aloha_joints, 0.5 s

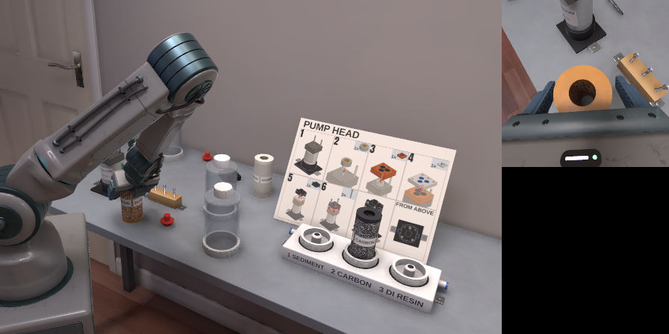R joints 12 48 57 139 -8 -6 -64, 287 345 875, -13 66 -74, 98 19 0, 93. Torso joints 519. Base. Camera 200 -775 1497, 33 84 -44, 94 -34 6
[0.204, 0.844, 0.994, 2.433, -0.138, -0.106, -1.123, 0.84, 0.519, 0.000, 0.000, 0.000]

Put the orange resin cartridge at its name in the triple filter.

[0.203, 0.844, 0.993, 2.432, -0.138, -0.106, -1.123, 0.43, 0.519, 0.000, 0.000, 0.000]
